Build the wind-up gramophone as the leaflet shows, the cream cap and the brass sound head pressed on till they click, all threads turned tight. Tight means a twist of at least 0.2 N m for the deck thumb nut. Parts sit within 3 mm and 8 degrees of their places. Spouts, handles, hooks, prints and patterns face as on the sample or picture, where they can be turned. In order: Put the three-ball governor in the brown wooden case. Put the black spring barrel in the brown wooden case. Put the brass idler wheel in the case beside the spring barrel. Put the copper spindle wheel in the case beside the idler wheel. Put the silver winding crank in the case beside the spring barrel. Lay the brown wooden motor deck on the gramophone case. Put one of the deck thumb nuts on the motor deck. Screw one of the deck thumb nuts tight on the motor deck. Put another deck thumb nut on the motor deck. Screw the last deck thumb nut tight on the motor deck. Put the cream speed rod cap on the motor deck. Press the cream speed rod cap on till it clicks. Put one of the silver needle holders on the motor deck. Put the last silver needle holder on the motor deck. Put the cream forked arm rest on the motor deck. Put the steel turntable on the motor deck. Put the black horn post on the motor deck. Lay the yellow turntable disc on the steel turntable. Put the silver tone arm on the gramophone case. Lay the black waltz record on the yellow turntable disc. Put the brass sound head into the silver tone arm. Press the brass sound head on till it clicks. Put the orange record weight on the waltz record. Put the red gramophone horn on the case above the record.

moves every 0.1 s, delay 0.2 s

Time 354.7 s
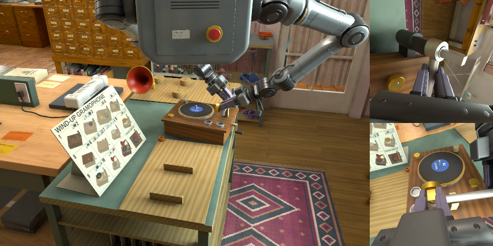C529 R543659573420553530536501593020e647567535 L559669606567569474565428475017e460583583

hold
R500499499
R500497499
R500494499
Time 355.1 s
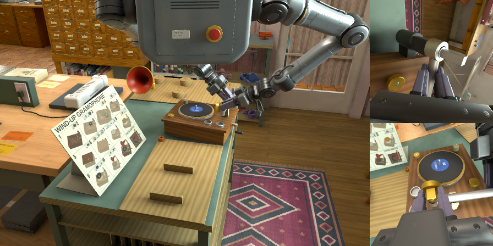C529 R543659573421553530536501593027e647567535 L559669606567570474565428475017e460582583

R499490499
R500488499
R500490499
R500493499
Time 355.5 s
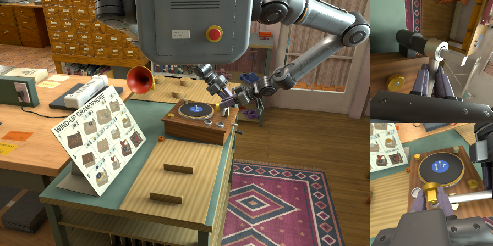C529 R543656573421553530536501593027e648565534 L559669606567570474565428475017e460582583

hold
hold
R499500498500500500473
hold
